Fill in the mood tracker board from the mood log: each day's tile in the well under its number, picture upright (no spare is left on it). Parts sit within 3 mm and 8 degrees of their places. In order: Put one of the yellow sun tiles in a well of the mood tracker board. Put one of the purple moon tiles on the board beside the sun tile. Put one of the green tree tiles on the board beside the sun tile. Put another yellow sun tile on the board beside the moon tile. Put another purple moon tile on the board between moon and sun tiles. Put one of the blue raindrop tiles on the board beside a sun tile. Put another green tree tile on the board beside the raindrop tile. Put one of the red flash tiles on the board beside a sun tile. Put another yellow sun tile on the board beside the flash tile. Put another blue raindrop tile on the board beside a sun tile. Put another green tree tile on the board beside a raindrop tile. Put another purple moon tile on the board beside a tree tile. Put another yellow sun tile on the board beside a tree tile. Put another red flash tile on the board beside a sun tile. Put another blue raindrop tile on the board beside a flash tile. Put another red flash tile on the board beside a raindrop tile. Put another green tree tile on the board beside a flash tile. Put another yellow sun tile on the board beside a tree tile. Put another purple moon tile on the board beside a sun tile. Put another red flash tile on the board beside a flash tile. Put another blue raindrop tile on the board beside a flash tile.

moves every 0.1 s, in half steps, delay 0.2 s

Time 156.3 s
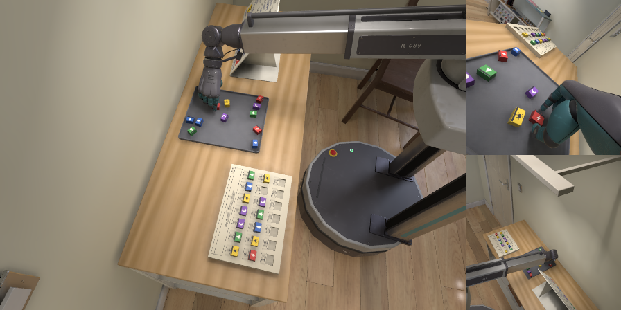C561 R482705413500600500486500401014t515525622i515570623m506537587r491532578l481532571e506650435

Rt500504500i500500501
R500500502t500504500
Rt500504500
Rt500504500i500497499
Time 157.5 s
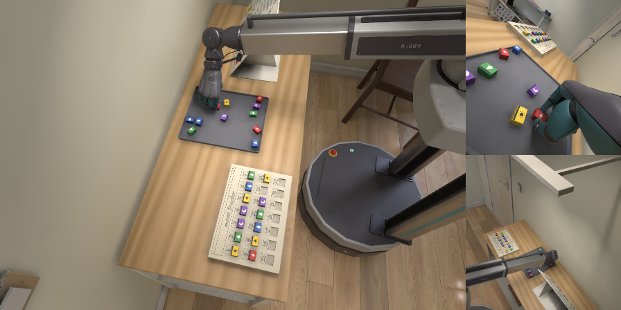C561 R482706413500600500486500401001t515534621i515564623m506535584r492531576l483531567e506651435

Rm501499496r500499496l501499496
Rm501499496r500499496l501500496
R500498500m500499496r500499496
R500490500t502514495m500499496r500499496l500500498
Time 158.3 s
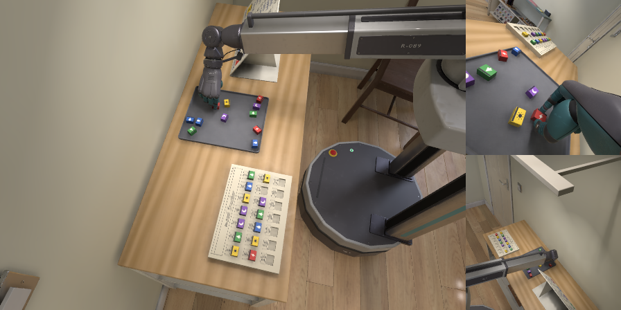C561 R482704413500600500485500401000t515533622i516563622m507532574r492528568l483530558e507648434

R517470466500532500500
R524476453500536500500
R530482441500536500500i502488497m500500499r500501497l501500500
R533486430500536502500
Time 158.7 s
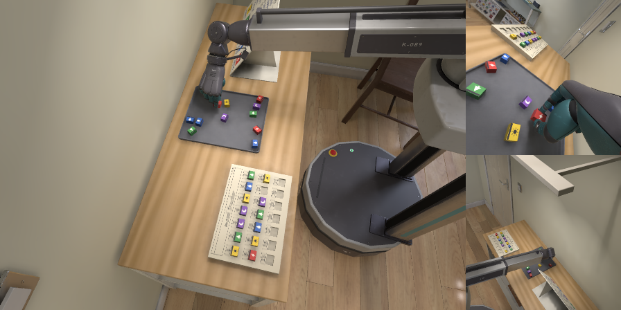C561 R484697408500600501470500405000t515533622i516563622m507532571r492528565l483531557e513643430

R536490426500538502500
R538494424500538500500
R538498424498536500500
R536498424500536502500
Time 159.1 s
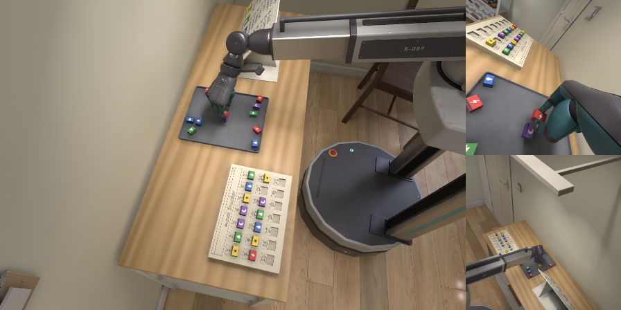C561 R491694393500600501445500417000t515533622i516563622m507532571r492529564l483531557e528640414

R536498424500536502500
R538500424500536500500
R538500424500536500500
R536500424500536500500
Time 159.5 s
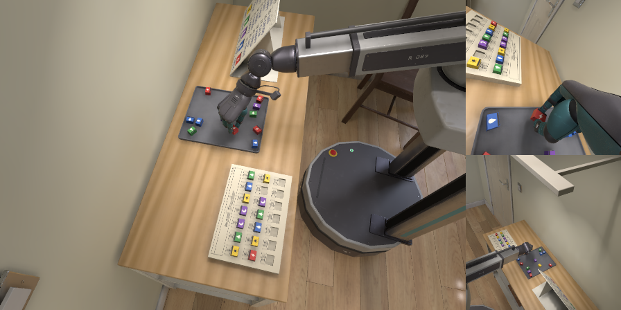C561 R499694376500600501424500435000t515533622i516563622m507532570r492529564l483531556e543639396

R536500424498536500500
R536500424498536502500
R536498424500538502500
R536498424500538500500
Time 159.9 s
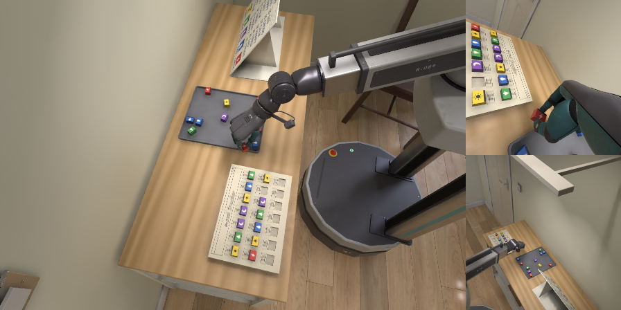C561 R508694359500600501409500458000t515533622i516563622m507532570r492529564l483531556e555639378

R536502426500536500500
R533508432500536500500
R530514437498538500500
R525520451498536498500
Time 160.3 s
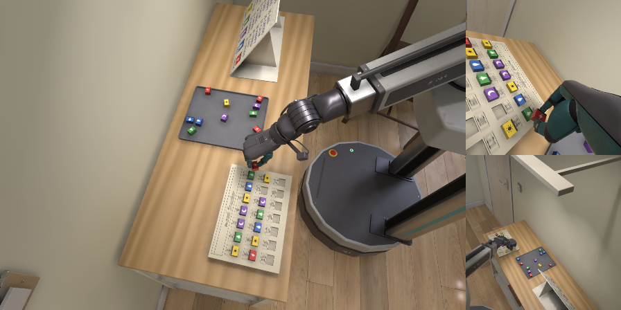C561 R516694342499600501401499485000t515533622i516563622m507532570r492529564l483531556e566639358

R517520462500534498500
R512518473500528500500t502515494
R506514485500520500500
R503510494500510500500
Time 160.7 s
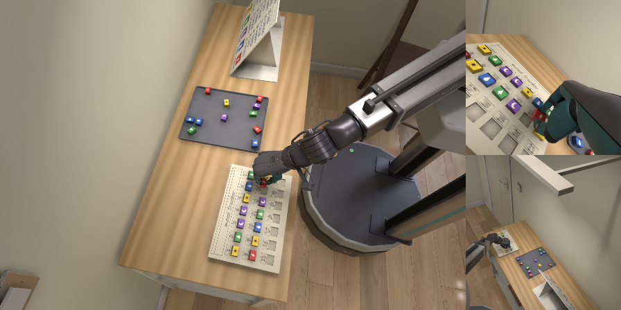C561 R522698330500600501401500515000t515533622i516563622m507532570r492529564l483531556e571643340

R500508498500504498500
hold
hold
hold
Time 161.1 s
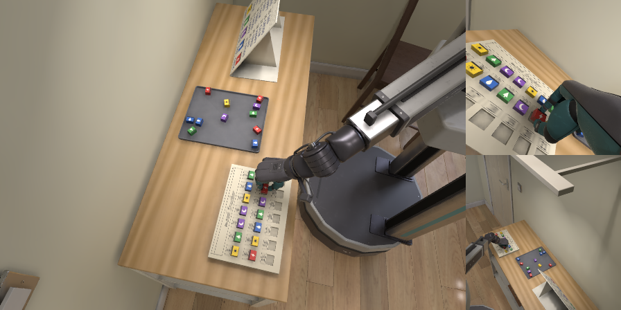C561 R522701328500600501402500522000t515533622i516563622m507532570r492529564l483531556e571644338

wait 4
R498502504498502502500
R498506504496504501500
R499508504
R500506502t502511496i501491498
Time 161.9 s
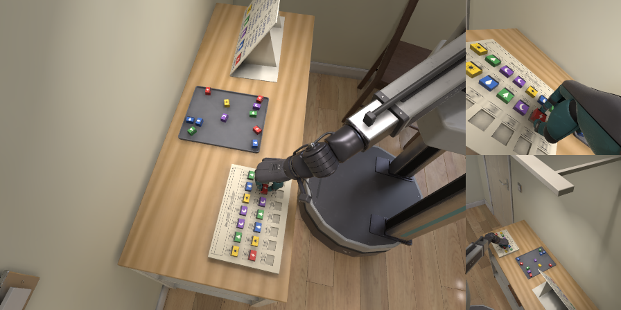C561 R522701328500600500403500523000t515533622i516563622m507532570r492529564l483531556e571645338

R500506502t500504499i500497500r500500499
R498508502t500499500i500501500r500500501l500500501
Rr499500500l499500500
Ri500501500r500500499l500500499
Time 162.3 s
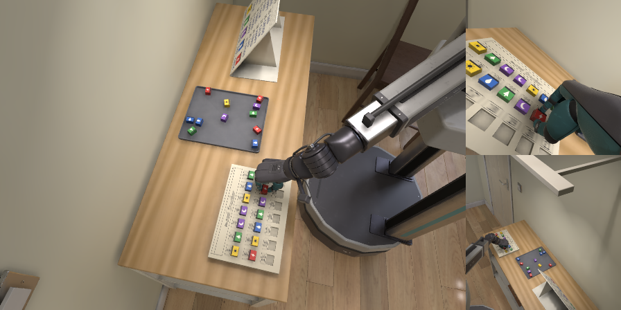C561 R522703328500600500403500524000t516532622i516563622m507532570r493529564l483531556e571646338

R500500502t500500499i500501500r500500499l501500500
Rt500498499i499503500l501500500
Rt500493500i499507501m500500503r500500503l500500502
Rt500490500i500509500m500502506l500500509
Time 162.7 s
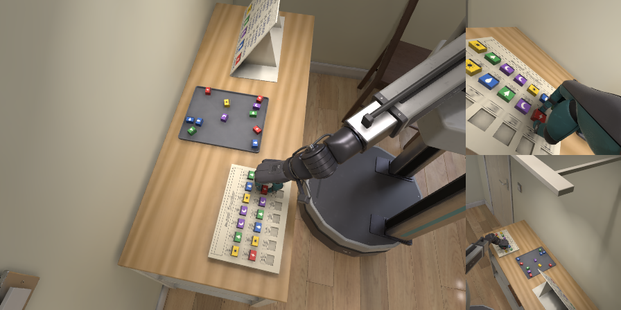C561 R522703328500600500403500524003t515531622i516565623m507532570r493529564l483531556e571646338

Rt500492501i500507500m500501506r499501509l500500507
Ri500503500m499502510l500501510
Rm499502506r499501504l500501506
Rm500503505r499501503l500501505
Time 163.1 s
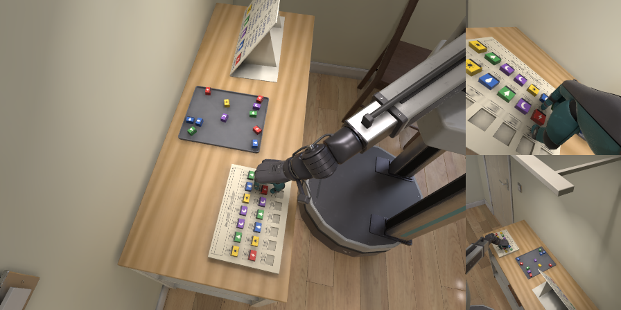C561 R522703328500600500403500524017t515522622i515573623m507533576r492529571l483530563e571646338

R500492502m500501503r500501503l500502504
R500484502m500501503r500501503l500501502
R495478505500504500500l500501502
R491474511498510500500t500502500i500497500m500501503l500500502
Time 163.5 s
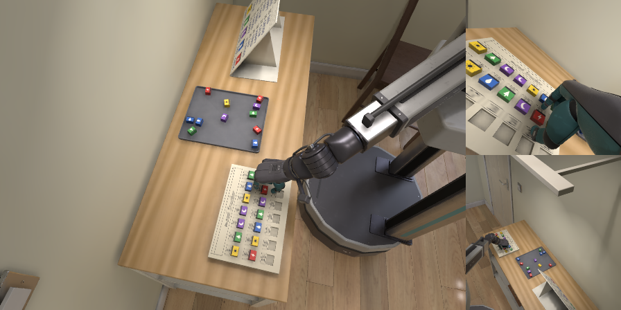C561 R522702328500600500403500524019t515521622i515574623m506536584r492531577l482532569e571645338

R483476520494520501500
R474480533492532503500t500507498i500491499m500500501r500500499l501500500
R460484545491536505500t500503500i500499500m500500501r499500500l500501501
R450488556493536505500
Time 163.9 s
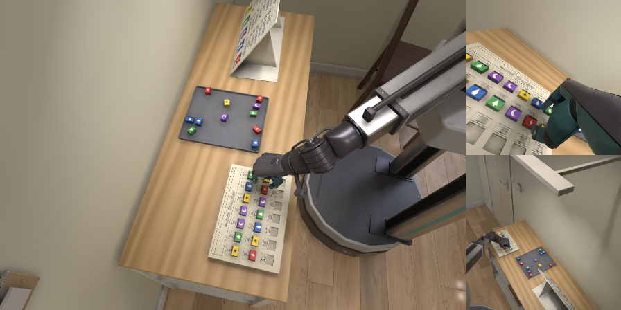C561 R519697332498600496407500538015t515523622i515570623m506536586r492531578l482532570e568641340

R443494565493536505500i500503500
R438498571493538505500
R436500572493538505500r501500500l501500500
R436500572493536507500
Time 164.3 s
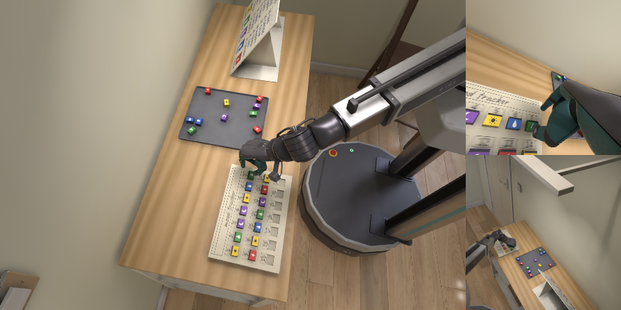C561 R509695343494599491419500559013t515525622i515570623m506536587r491532578l481532571e560640344

R436500572495536507500
R436500572495536507500
R436500572497536508500
R438500573497538508500
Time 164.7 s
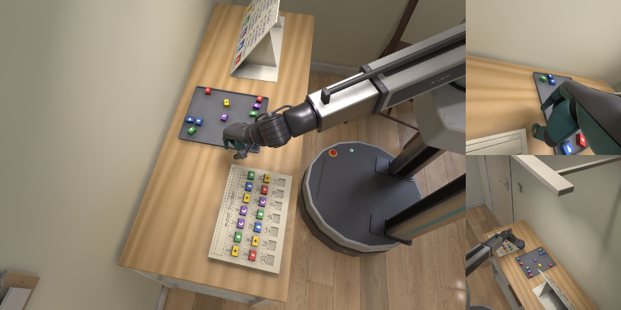C561 R494695359486598489439500579013t515525622i515570623m506536587r492532579l482532570e546641352

R436500570497538510500
R436500570497536510500
R438500573499536510500
R438502573499536510500
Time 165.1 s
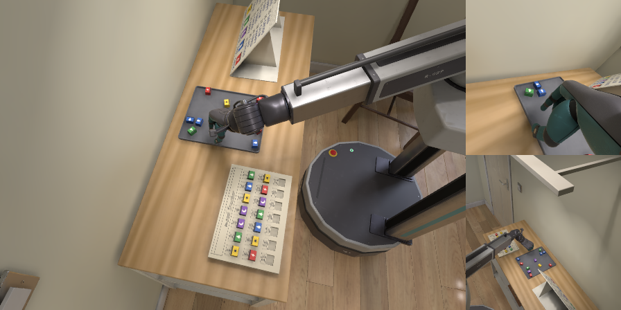C561 R480695374477597491463500593013t515525622i515570623m506536587r492532579l482532570e531642359

R441510565499536510500
R446522560501538510500
R457524549501536508500
R467522538501534508500
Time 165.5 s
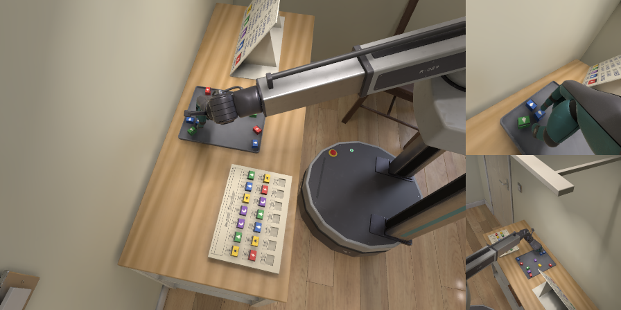C561 R467696389469595497489500599013t515525622i515570623m506536587r492532579l482532570e515645367

R476516527501528508500
R484514518501522506500
R493510509
R497506506500504500500
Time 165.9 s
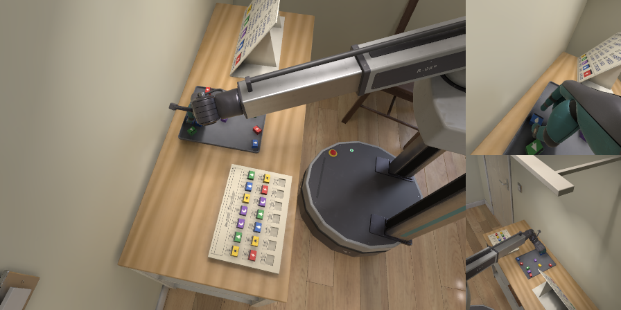C561 R460701396463593505513500599013t515525622i515570623m506536587r492532579l482532570e503650370

R499502504500502500500
hold
hold
hold
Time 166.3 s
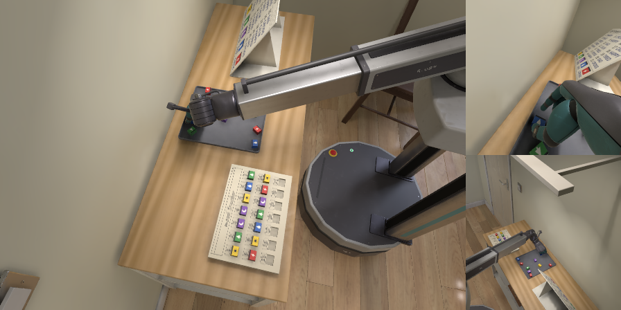C561 R459702397463593507517500599013t515525622i515570623m506536587r492532579l482532570e501652370

hold
R500498500
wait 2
R502506502
R504512501500502500500
R502516500
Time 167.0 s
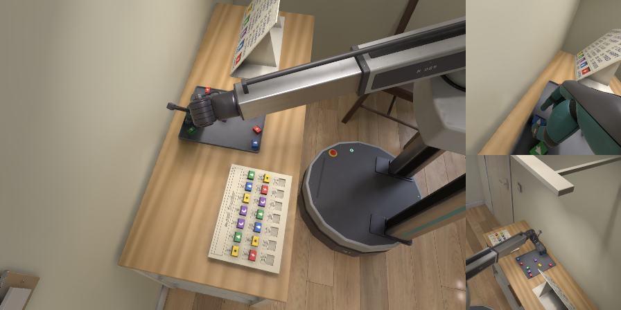C561 R459702397463593507517500599013t515525622i515570623m506536587r492532579l482532570e501652370

R500518502t500502500i500501500
R500514502t500506500i500498500
R500510502
Rt500505500
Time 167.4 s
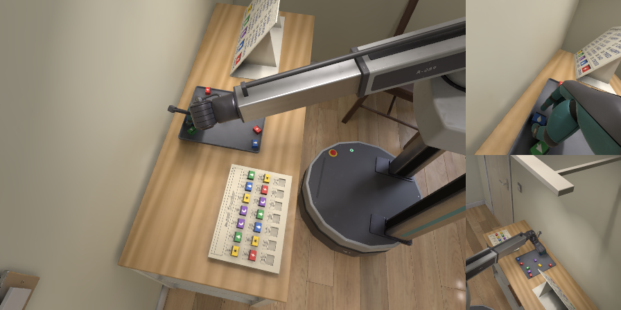C561 R460705397463593507518500598013t515526622i515570623m506536587r492532579l482532570e501655369

Rt500505500i500497500
Rt500505500
Rt500505500i500497500
Rt500502500i500499500
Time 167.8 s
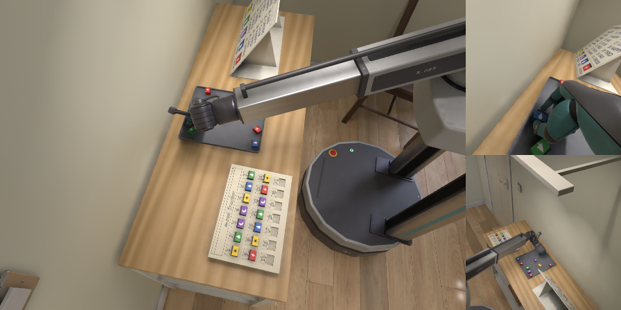C561 R460706397463593507518500598006t515532622i515568623m506536587r492532579l482532570e501656369

Rt500504498i501494499m500500499r500499498
R500498502t501510496i502488498m500498496r500499496l501499497
R500492502t501514494i502484497
R502482500m500498496r500499496l502499496
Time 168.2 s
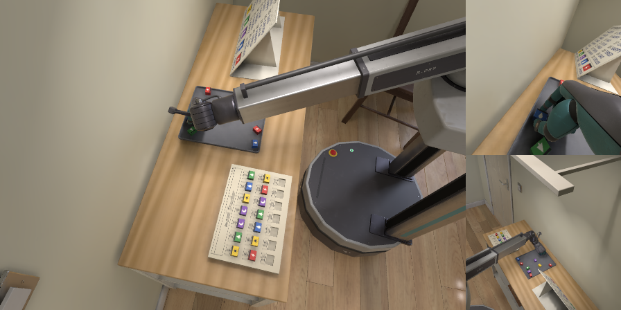C561 R460706397463593507518500598002t515534622i515566623m506536586r492531578l482532570e501656369

R504472497500496500500t502516494i502485497m500498496r500499496l502500496
R505466491500490500500t502517494m500498496r500499496l502500496
R513466477500482500500i502487497m500499496r500499496l501499496
R521470462498474500500m500499496r500499496l500499496
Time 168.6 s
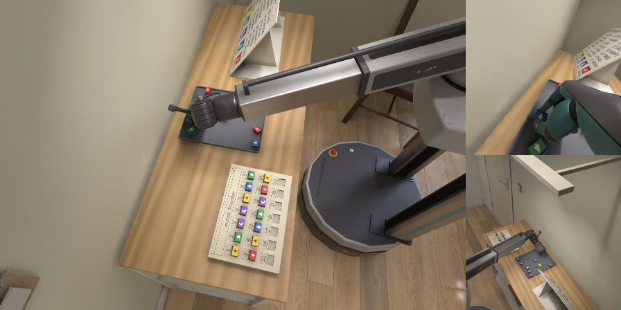C561 R460702396463593506516499599000t515534622i516563622m506534581r492530574l483531565e502653369

R531476444498470500500m500499496r500499496l500499496
R539482430500470500500m500499496r500499496
R545486419500472500500m500499496r500499496l501500498
R547490415500472500500m500499496r500499496l501501498
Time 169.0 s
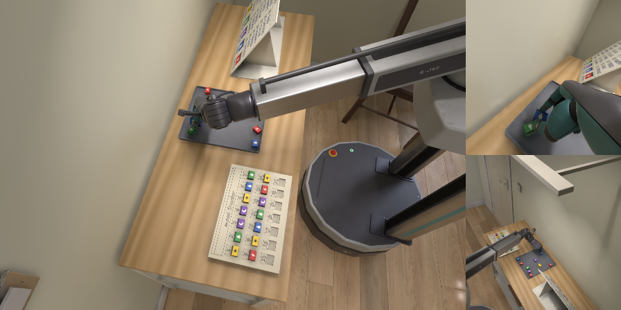C561 R466696386463593499496500600000t515534622i516563622m507532576r492529569l483530560e511647365

R549494414498470500500
R550498412498470500500m500500497r500500497l500501499
R548500411498470500500
R548500411498470500500
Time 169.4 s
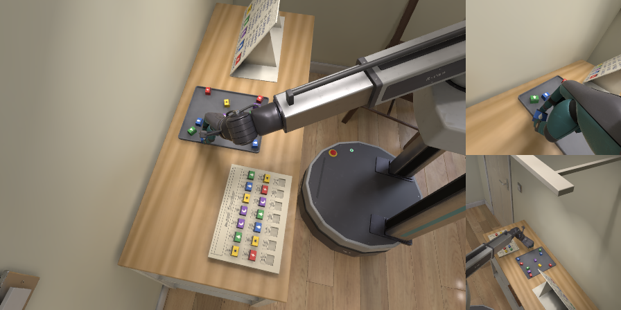C561 R478694364464593490472500596000t515534622i516563622m507531572r492528566l484531557e530644351

R548500411498472500500
R546500411500472500500m500501499r499501498
R545500413500470498500
R547498413498470498500
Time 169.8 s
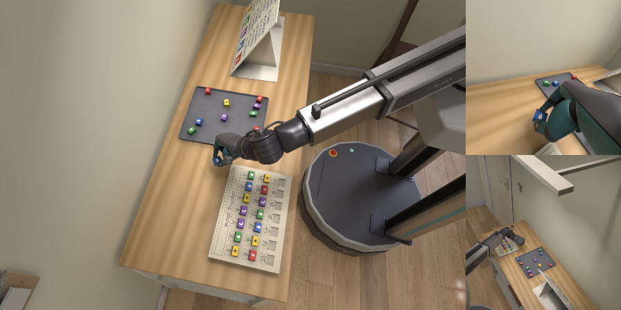C561 R487694346466593483454500589000t515534622i516563622m507532571r492528565l483531557e541644343

R548498411498470500500
R546500411498470500500
R546500411498470498500
R548500411498470498500
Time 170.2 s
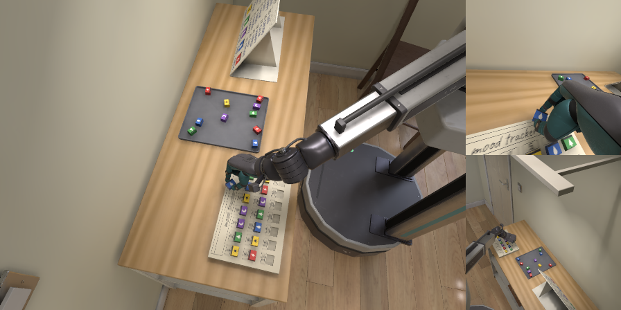C561 R498694326471593477436499577000t515534622i516563622m507533570r492529564l483531556e553644332

R546500411498470500500
R545500413498470500500
R546500411498470498500
R545502413498472498500
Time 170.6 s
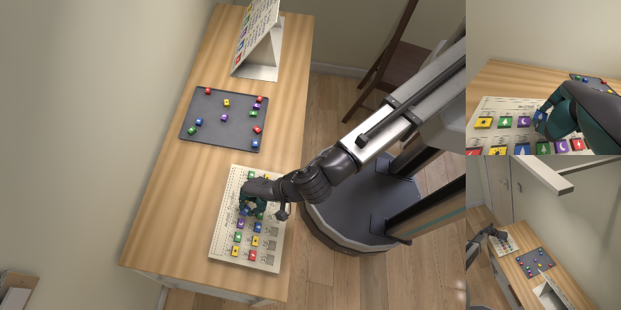C561 R509694306477593471420499560000t515534622i516563622m507533570r492529564l483531556e563644322

R541504419498472500500
R537508428498470500500
R529514443500470500500
R522518456498472500500
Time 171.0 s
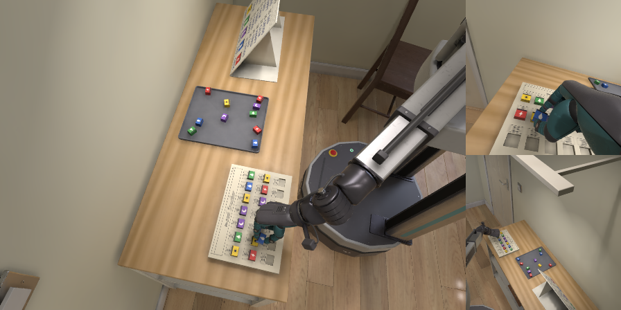C561 R519695287484593467409500542000t515534622i516563622m507533570r492529564l483531556e571644313

R514518470498478498500t503517494
R508514483498484498500
R503510492
R500506498
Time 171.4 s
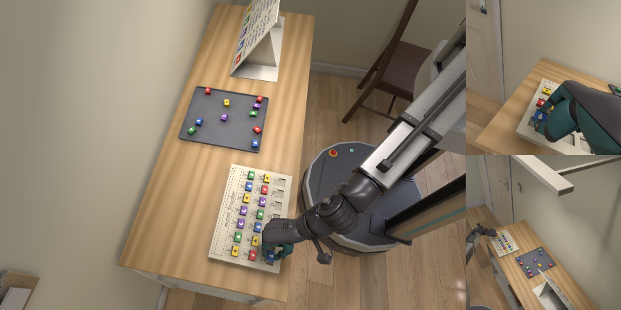C561 R524699277491593465403500525000t515534622i516563622m507533570r492529564l483531556e574647309

R500502502500498500500
hold
hold
hold
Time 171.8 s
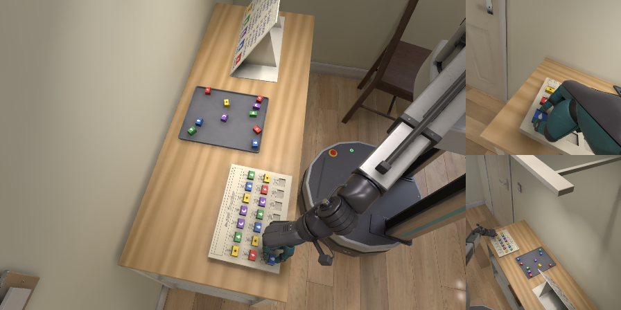C561 R524700277492593464402500522000t516534622i516563622m507533570r492529564l483531556e574648309

hold
R496506503501500496500
R494510503501498494500
R496510503
R498508502500500498500t502513495i501491498
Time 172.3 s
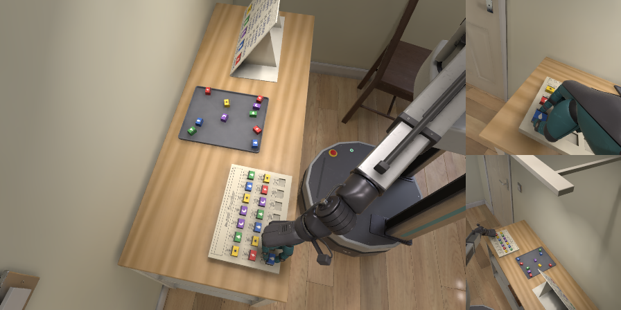C561 R524701277494593465402502521000t516534622i516563622m507533570r492529564l483531556e573649309

R500506502t500504499i500497500r500500499
R500504502t500499500i500501500r500500501l501500500
Rr499500500l499500500
Ri500501500r500500499l499500500
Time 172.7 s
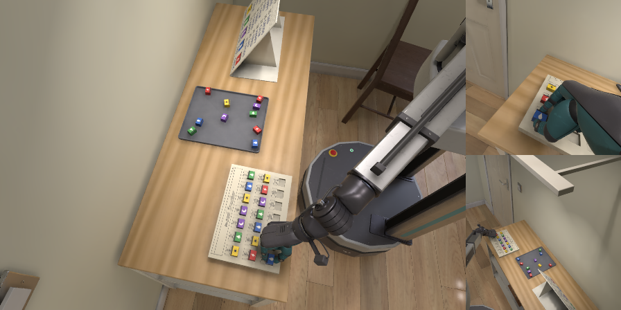C561 R524703277495594465402503521000t516533622i515564622m507533570r492529564l483531556e572650309

Rt500499500i500501500r500500499l500500501
Rt500497499i499503500l501500500
Rt500492499i500507500m500500504r500500503l501500504
Rt500490499i500509500m500501506l501499506
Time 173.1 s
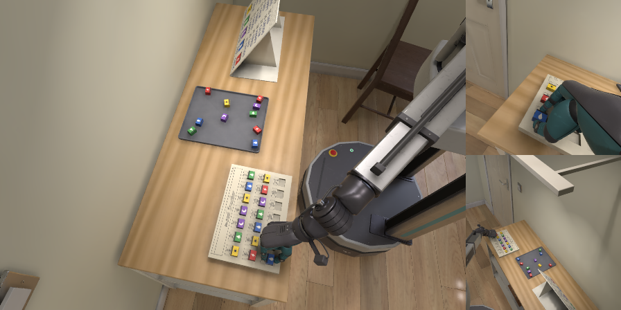C561 R524703277495594465402503521003t516531623i516565623m507533570r492529564l482531556e572650309

Ri500507500m500502511r500502509l500500506
Ri500503500m500501506l499501509
R500492502m500500507r500501505
R500484502m500501506r499501505l500502507
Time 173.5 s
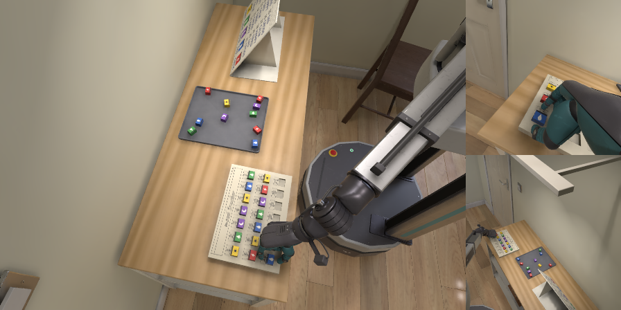C561 R524703277495594465402503521017t515522622i515574623m507534578r492529571l483531562e572650309

R499478506500504500500r499501503l500501502
R499474508500510500500i500501500m499503504r499501503l500501503
R498474518502520498500t500504500i500497500
R498478530504530499500
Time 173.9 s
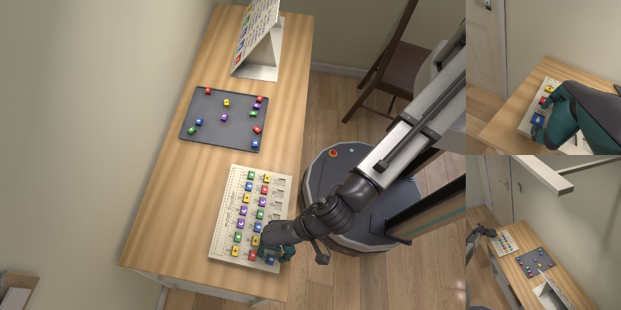C561 R524699277494594465403503523019t516521621i515574623m507535585r491531577l482532569e572648309

R499484542506536499500m500500501
R499488554506538499500i500498500r500500499
R498492564506538497500t499498501i499501500
R497496572506538497500i499500500
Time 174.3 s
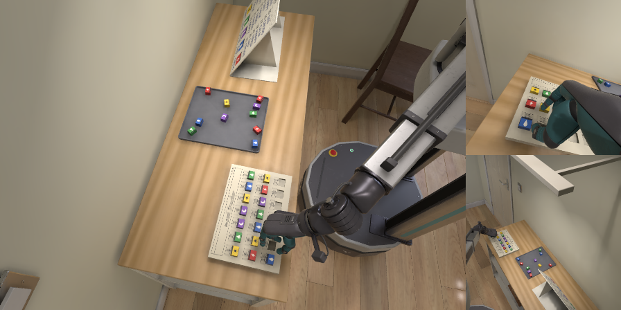C561 R524695284488595470411503545014t516525621i516571623m506536587r491531578l482532570e574643308

R495500574506536497500t500505499i500495499m500500499l501500500
R496500574507538495500t500502500i500499500m500501500l501500501
R497500572507538495500t500505499i500497500m500500499l501500500
R496500574507538495500t501508498i501493499m500499497r500499496l501499498
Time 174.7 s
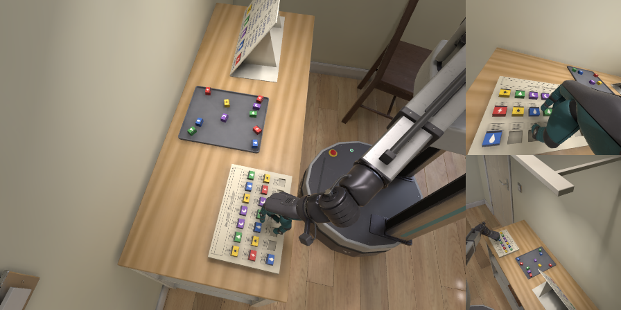C561 R523695300483596478426503567013t515525622i515569623m506536586r491531578l482532570e573642311

R496500574505538495500t500499500i500501500m500500501r501500500l500500501
R494498574505538495500m500500501
R494500574505538495500r500500501
R496500574505538495500
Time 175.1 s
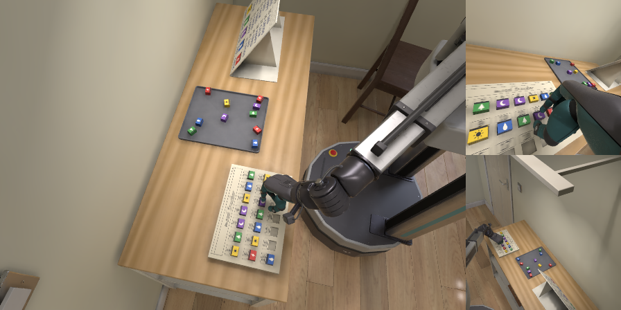C561 R522694317481597487451502587010t515528621i515568623m506536586r492531578l482532570e568641317

R496500574505538495500
R494500574503538494500
R494500574503538492500
R494500576503538492500
